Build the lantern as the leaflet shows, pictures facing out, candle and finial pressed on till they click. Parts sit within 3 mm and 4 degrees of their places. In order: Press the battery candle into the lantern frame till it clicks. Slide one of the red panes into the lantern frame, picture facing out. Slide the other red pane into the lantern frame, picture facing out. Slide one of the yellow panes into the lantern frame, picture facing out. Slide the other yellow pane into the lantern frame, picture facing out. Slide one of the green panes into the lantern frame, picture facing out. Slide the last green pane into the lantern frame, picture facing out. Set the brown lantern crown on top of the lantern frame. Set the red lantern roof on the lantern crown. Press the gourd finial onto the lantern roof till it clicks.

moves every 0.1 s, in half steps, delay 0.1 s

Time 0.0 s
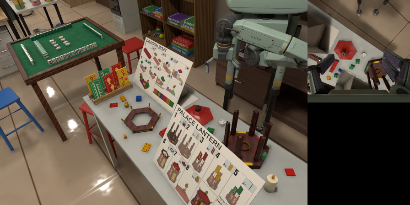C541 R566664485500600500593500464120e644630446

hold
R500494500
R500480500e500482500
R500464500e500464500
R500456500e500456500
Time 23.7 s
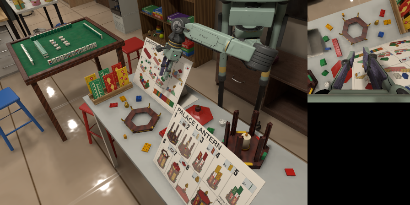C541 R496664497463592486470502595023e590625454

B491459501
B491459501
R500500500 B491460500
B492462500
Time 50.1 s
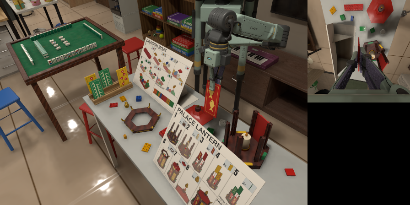C541 R550639428493599487582513555003e617622484

R564480405515528487500
R553490419513524490500
R542502436510520490500e441476487
R525520461505512494500e471486495
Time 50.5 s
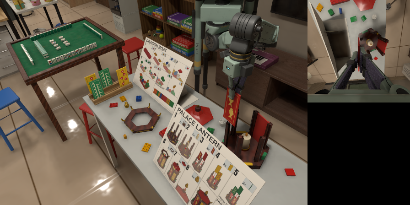C541 R562637411499600500592501540003e604617480

R511530483
R502524494
R500510497500500500500
hold
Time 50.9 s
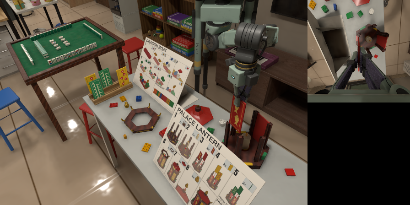C541 R563641408500600500592500538003e604618480

hold
hold
R499500502
hold
hold
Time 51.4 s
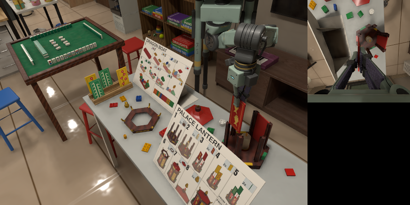C541 R563641408500600500592500538003e604618480

hold
R500502500
R500506503501500498500
R500510503
R499510502
R500510500
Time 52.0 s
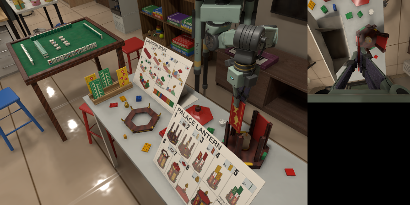C541 R563643409500600501592499538003e605619480

R500512500
R502512501
R502508501
R500504500
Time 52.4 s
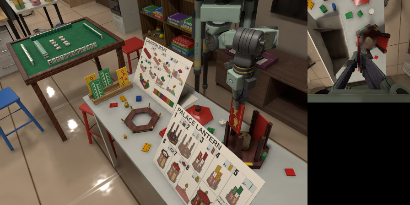C541 R563645409500600500592499538003e606620480

hold
hold
hold
R500508500
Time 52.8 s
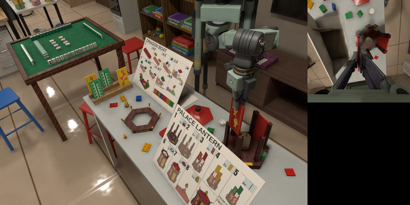C541 R563645409500600500592500538003e606620480

R500520500
R500534500
R500548500
R500562500
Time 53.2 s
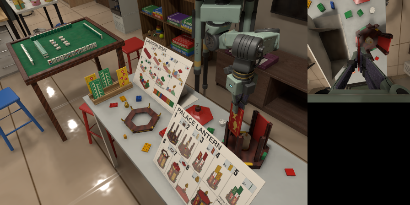C541 R563653409501600500592499538003e609624479

R500572500
R500578500
R500578500e524520506
R500572500e519514505
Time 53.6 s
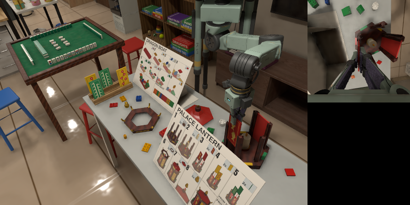C541 R563669409501600501592499538003e614630479

R502560501e516518502
R502546501
R500536500
R500522500
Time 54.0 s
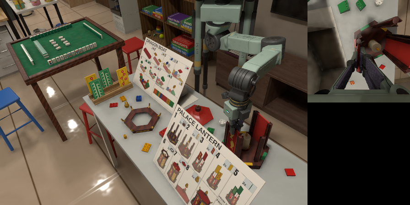C541 R563680409500600500592499538003e617634480

R500512500
R500506500
hold
hold
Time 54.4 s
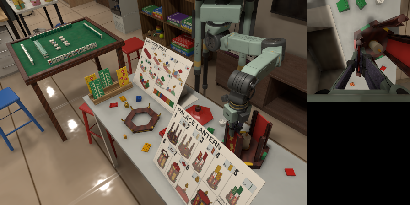C541 R563682409500600500592500538003e617635479

R500500500500500500510
hold
hold
hold
hold
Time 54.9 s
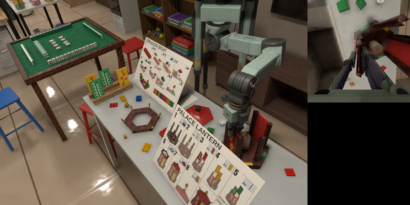C541 R563682409500600500592500538016e617635479

hold
R500478500
R499454502
R496430505499502502500
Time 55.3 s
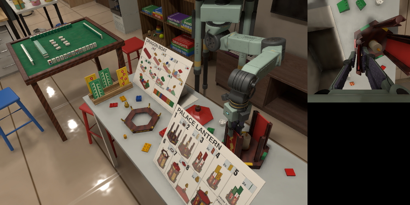C541 R563677409500600500592500538016e616633480

R489422511497504500500
R467440533490510503500
R445468558485516506500
R427488578481522508500
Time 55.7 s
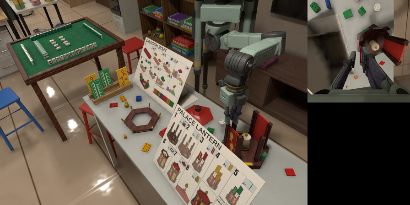C541 R556665416498600494595504531016e619627483

R416496589478526508500
R410500597478528508500
R408500598478526508500
R408502598482526507500
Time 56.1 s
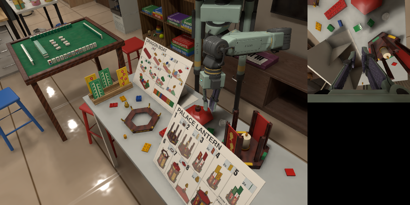C541 R537664436490597478599513511016e624626487

R408502598485528506500
R406502599488528506500
R406500599491528505503
R407500600495528504500
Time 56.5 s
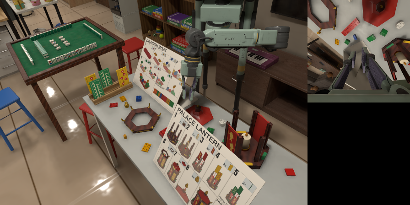C541 R518664457481594471598516490018e618623484

R407502600496528502500e428512459
R407502600498528503500e418520456
R408502598500528503500e415504467
R410500600503528502500
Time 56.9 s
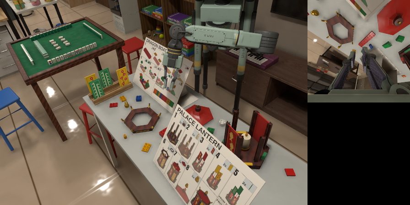C541 R498664478474593473594517469019e601623476

R407500603503530502500e399492480
R407502600503530500500e384514476
R410502597502528497500e374512486
R412502597503526492500e375496502
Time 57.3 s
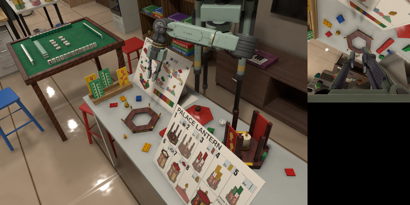C541 R478665500470594481585517451019e576624472

R415500596503526490500
R414500595504526488500
R416500592504526485503
R416500595505526481500
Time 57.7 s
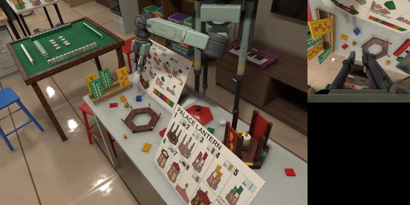C541 R460665520477597488576510435019e549620478

R416500595506526479500
R418500593507524478500
R421502588509524479500
R429506582509522482500
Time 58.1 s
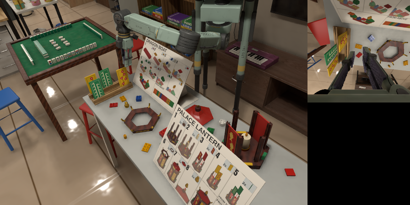C541 R442665540493600496563502423022e521621494

R444514563505518486500
R464526540503512492500
R484534518
R496524502502500501500
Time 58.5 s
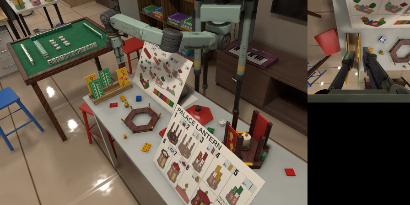C541 R434670550500600500556499417022e509625504

R498508499
hold
hold
hold
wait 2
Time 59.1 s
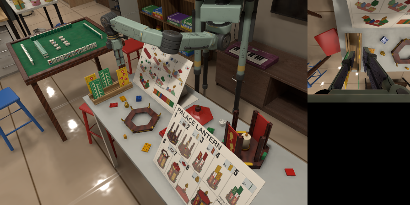C541 R433671550500600500556500417022e509626503

Re502492501
Re508474506
Re511460511
Re513456513
hold
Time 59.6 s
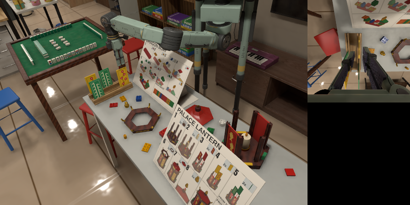C541 R433671550500600500556500417022e511619505

hold
hold
hold
R500502500
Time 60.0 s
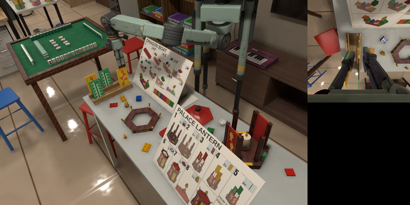C541 R433671550500600500556500417022e512618505

R500512500
R501522498
R501534498e495530486
R500542500500500500493e490538487
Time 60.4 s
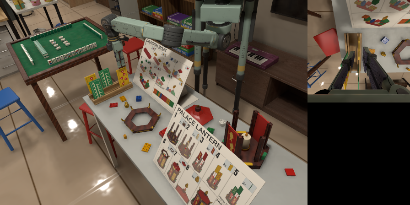C541 R434675550500600500556500417022e511621504

R500548500
R500546500
R500538500
R500528500
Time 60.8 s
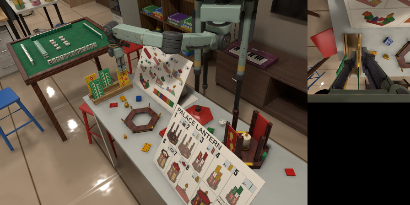C541 R433685550500600500556500417015e510626502

R500514500
R500504500
hold
R500500500500500500485
hold
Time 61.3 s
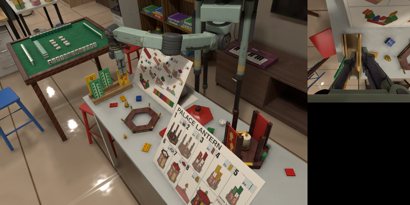C541 R433687550500600500556500417015e510627501

hold
hold
hold
hold
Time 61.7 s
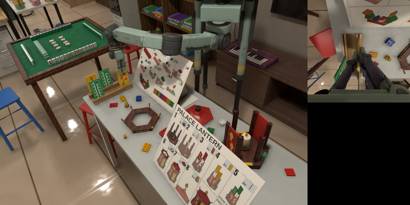C541 R433687550500600500556500417003e510627501

hold
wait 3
R500478500
R501454498
R511426493499496502500
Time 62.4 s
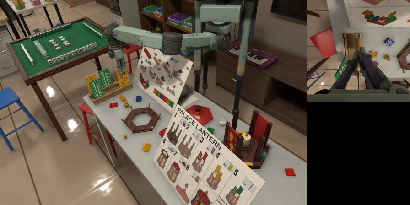C541 R434682550500600500556500417003e511625502

R522410482496488505500e525474487
R548408461496474512500e556468460
R571420441495462516500e580478436
R585426429495456519500e600478430
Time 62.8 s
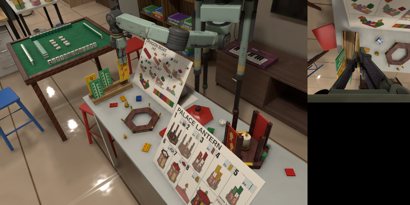C541 R443663542491600496570504428003e522619494

R588430429498454519500e603486436
R589430427500452520500e605496440
R590434426500452520500e609492451
R596440422501452518500
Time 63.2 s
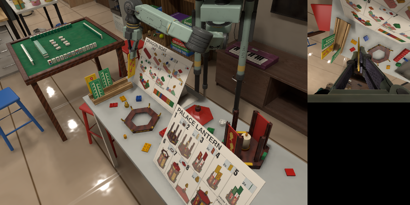C541 R462649527477597490588516456003e545616481

R600448420503452515500
R601456419503452512500
R599464418503452510500
R603470416504452508500
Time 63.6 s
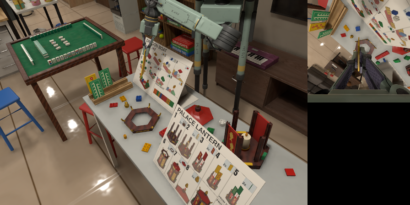C541 R483638510471594483596527489003e572615476

R605478417505452506500e625502506
R606486415505452504500e623504514
R606492415503452502500e612512519
R607498414503452500500e604520520
